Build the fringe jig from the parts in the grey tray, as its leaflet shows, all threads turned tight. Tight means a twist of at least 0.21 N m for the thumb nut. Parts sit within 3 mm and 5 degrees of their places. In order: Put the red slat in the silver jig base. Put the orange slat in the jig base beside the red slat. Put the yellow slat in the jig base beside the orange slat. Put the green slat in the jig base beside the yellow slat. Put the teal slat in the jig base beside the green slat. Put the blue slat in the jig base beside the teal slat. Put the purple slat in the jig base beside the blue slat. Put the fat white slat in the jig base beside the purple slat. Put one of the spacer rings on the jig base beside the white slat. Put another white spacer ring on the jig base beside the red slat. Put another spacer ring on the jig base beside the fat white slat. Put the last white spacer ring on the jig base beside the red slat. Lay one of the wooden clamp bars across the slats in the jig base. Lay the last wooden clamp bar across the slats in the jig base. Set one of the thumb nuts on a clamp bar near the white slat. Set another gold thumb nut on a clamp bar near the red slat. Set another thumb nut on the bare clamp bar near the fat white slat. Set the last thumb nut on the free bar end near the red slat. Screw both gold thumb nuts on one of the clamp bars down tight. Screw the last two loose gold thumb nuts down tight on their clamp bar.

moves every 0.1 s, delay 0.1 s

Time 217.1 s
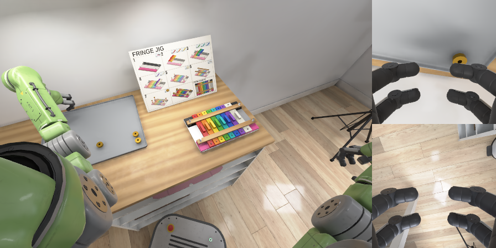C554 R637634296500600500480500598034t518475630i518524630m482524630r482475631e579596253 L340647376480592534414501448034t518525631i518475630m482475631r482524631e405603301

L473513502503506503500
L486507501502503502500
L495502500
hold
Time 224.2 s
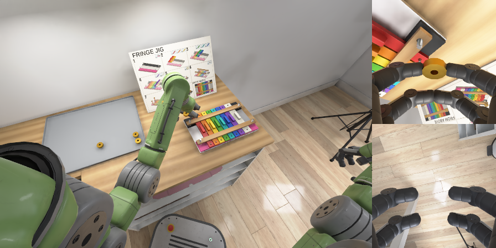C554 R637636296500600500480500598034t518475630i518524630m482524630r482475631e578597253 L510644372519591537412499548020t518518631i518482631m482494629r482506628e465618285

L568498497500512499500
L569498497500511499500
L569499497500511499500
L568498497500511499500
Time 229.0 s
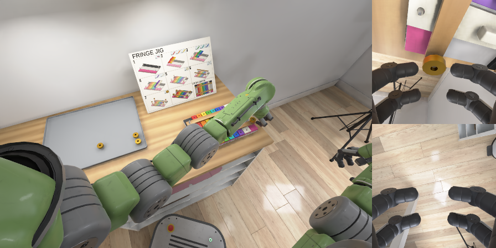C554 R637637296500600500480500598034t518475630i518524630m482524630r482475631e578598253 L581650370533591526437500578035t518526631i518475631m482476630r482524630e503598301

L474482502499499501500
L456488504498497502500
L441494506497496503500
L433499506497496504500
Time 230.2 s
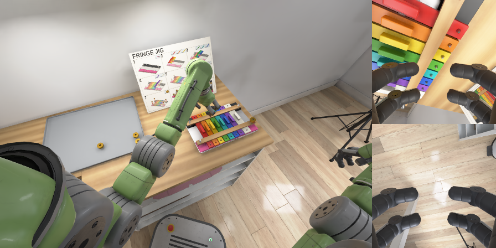C554 R637637296500600500480500598034t518475630i518524630m482524630r482475631e578598253 L510643377519596519427500568035t518525630i518475631m482475631r482525630e470606297

L432500507497496504500
L433499507496496503500
L433499506496496503500
L433499507496496504500
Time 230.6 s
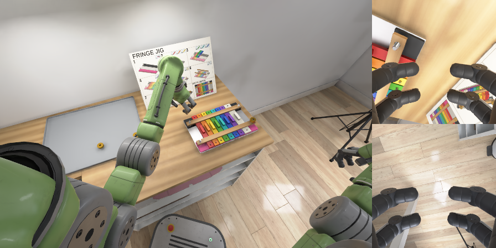C554 R637637296500600500480500598034t518475630i518524630m482524630r482475631e578598253 L483643380514598516423501564035t518525630i518475631m482475631r482525630e460605298

L433499506496496504500
L433499506496496503500
L433499506497496503500
L434499507497496503500
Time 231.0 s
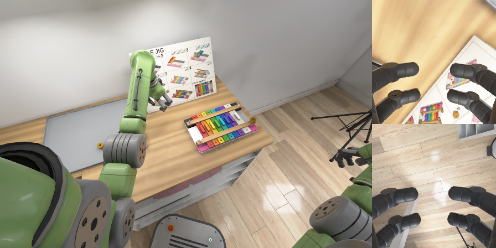C554 R637637296500600500480500598034t518475630i518524630m482524630r482475631e578598253 L458643382510599511420501560035t518525630i518475631m482475631r482525630e450603302

L434499506497496504500
L434499506497496504500
L434499506496496503500
L434499507496496503500
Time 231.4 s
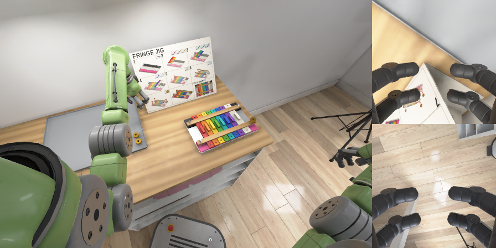C554 R637637296500600500480500598034t518475630i518524630m482524630r482475631e578598253 L431643385505600507417501556034t518525630i518475631m482475631r482525630e440598308

L435499507497496503500
L441499506498496503500
L450498504498497503500
L464498503499498503500
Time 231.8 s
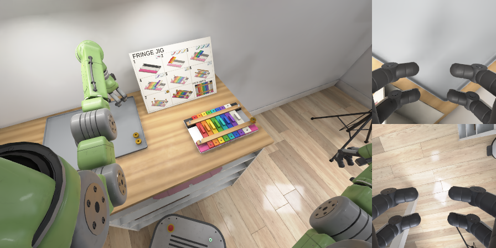C554 R638636296500600500480500598034t518475630i518524630m482524630r482475631e579598252 L405643387502600501414501551034t518525630i518475631m482475631r482525630e428593316

L478498502499498502500
L491499501500499501500
hold
hold
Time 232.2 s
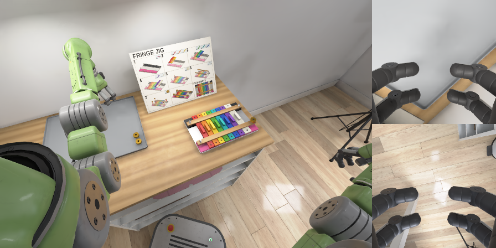C554 R638636296500600500480500598034t518475630i518524630m482524630r482475631e579598252 L397643388501600500413501549034t518525630i518475631m482475631r482525630e425591318

hold
hold
hold
L502499498
hold
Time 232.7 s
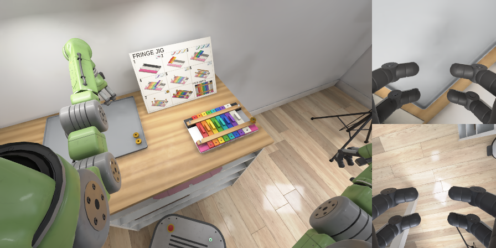C554 R638637296500600500480500598034t518475630i518524630m482524630r482475631e579598253 L397643389500600500413500549034t518525630i518475631m482475631r482525630e426591317

hold
hold
B500499501
L500500499 B500493507
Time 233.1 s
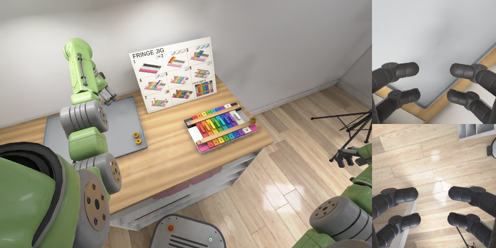C554 R638636296500600500480500598034t518475630i518524630m482524630r482475631e579598252 L397643388500600500413500549034t518525630i518475631m482475631r482525630e426591317

B501482517
B503468530
B504455542
B505445551
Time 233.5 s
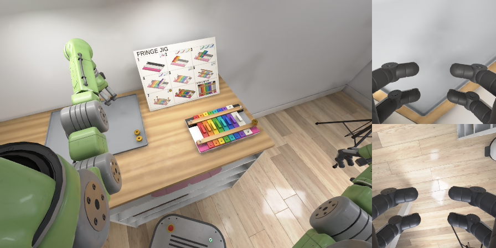C554 R639636296500600500480500598034t518475630i518524630m482524630r482475631e578598251 L399644388501600500413501550034t518525630i518475631m482475631r482525630e427591319

B506439557
B506437559
B506438560
B506441556
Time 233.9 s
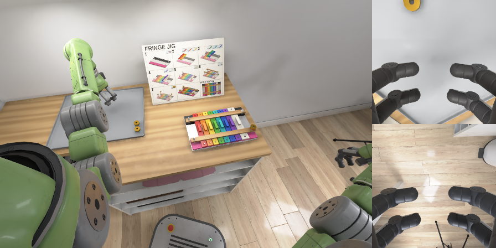C554 R637637296500600500480500598034t518475630i518524630m482524630r482475631e578598253 L397643389500600500413500549034t518525630i518475631m482475631r482525630e425591318

B506447550
B504457541
B502469530
B501483517
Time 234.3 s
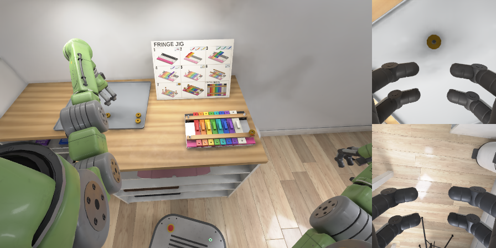C554 R637637296500600500480500598034t518475630i518524630m482524630r482475631e576598253 L396643388500600500413500549034t518525630i518475631m482475631r482525630e423591318

hold
hold
hold
hold
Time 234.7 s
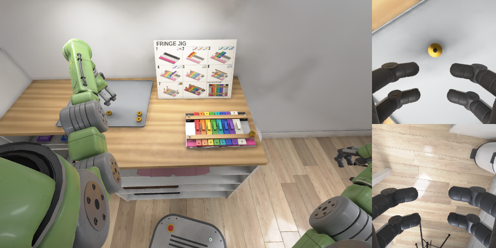C554 R638636296500600500480501598034t518475630i518524630m482524630r482475631e580598252 L398644388501600500413501549034t518525630i518475631m482475631r482525630e427591317

hold
hold
hold
hold
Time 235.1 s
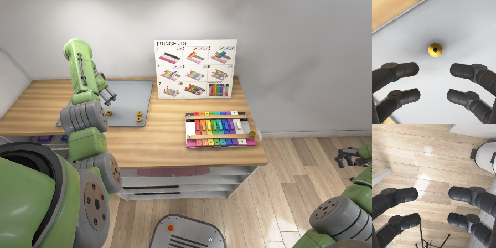C554 R637637296500600500480500598034t518475630i518524630m482524630r482475631e578598253 L397643388500600500413500549034t518525630i518475631m482475631r482525630e425591317

hold
L500505499
L501512499
L502523498
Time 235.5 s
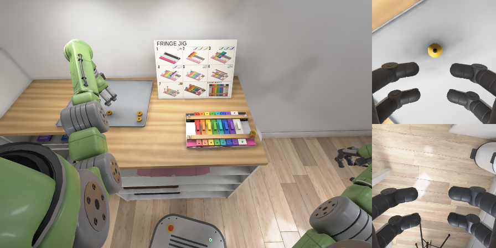C554 R638636296500600500480500598034t518475630i518524630m482524630r482475631e579598253 L398646388500600500413500550034t518525630i518475631m482475631r482525630e426592317

L501528499
L500525499
L499516499
hold
